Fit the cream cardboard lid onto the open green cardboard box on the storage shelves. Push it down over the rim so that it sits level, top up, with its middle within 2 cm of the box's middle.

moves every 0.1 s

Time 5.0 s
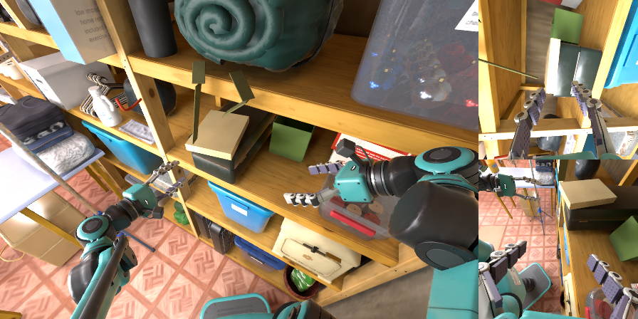C547 R537597321440567544566511574116e510567210 L450621350552516584520593470056e461553227

L558498517519514511500
L559498517519514510500
L556498516518513509500
L551499514516511508500
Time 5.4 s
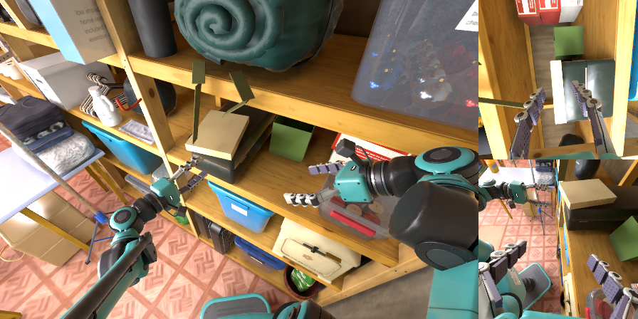C547 R537597321440567544566511574116e510567210 L468621356562506578506599488056e454552237

L540499510512509506500
L529499507509506504500
L518498503505504502500
hold
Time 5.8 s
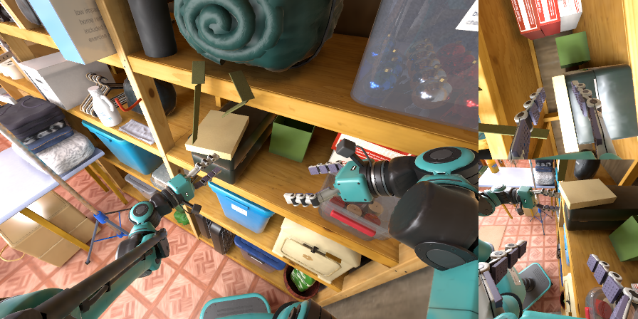C547 R537597321440567544566511574116e510567210 L479621359568500573500600499056e451552245

hold
hold
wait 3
L500498499
L500497498
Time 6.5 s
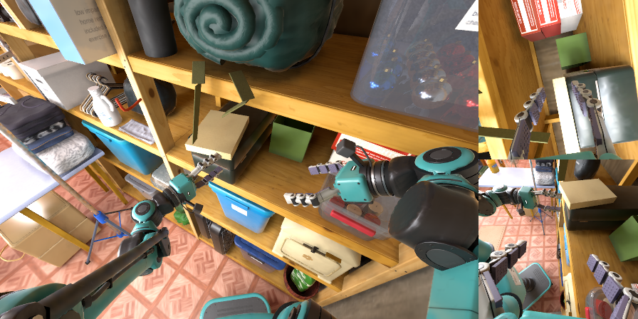C547 R537597321440567544566511574116e510567210 L480621359569500573500600500056e451552245

hold
hold
hold
hold
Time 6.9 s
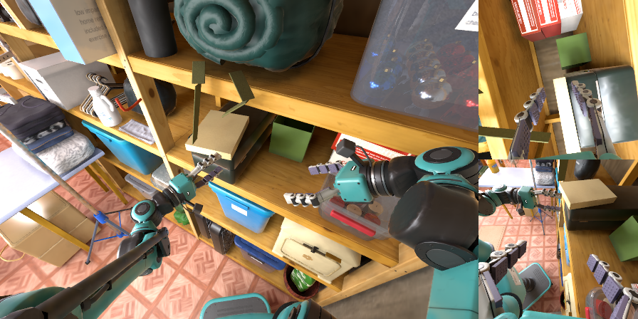C547 R537597321440567544566511574116e510567210 L480621359569500573500600500056e451552245

L503499502500499500500
L508499505500497500500
L515500511500495500500
L520500515500494500500
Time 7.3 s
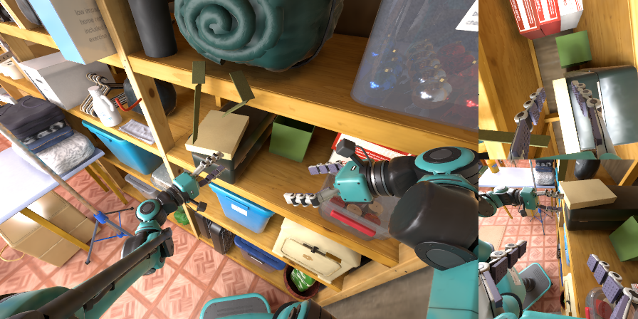C547 R537597321440567544566511574116e510567210 L482621361566500575500600500056e452552245

L520500516500494500500
L518500515500495500500
L513499511
L508499507
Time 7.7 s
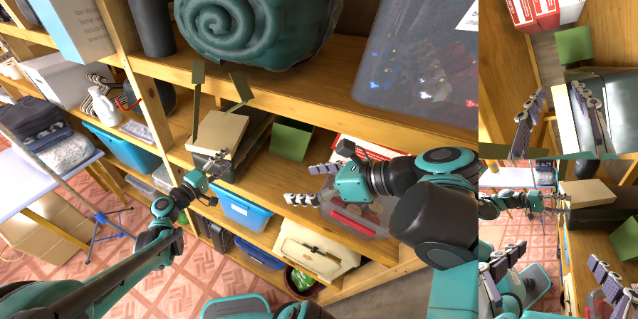C547 R537597321440567544566511574116e510567210 L488621366562500578500600500056e452552247

hold
hold
hold
L501498499501500500467
hold
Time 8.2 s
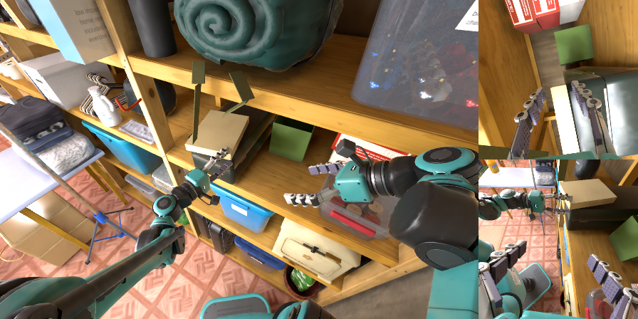C547 R537597321440567544566511574116e510567210 L488621367562500578500600500056e452552248

hold
L500499498500500500500
hold
hold
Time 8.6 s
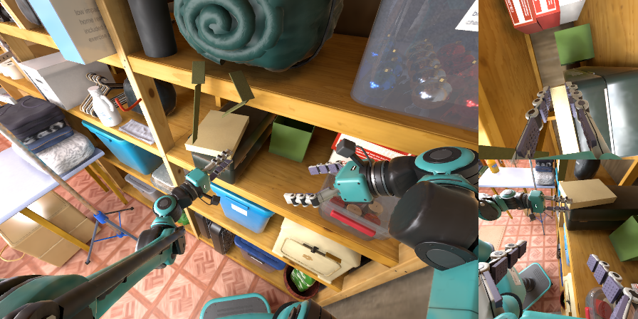C547 R537597321440567544566511574116e510567210 L488621367562500578500600500030e452552248

L500498499500500500492
L500498499
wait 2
L500496498
L501494498
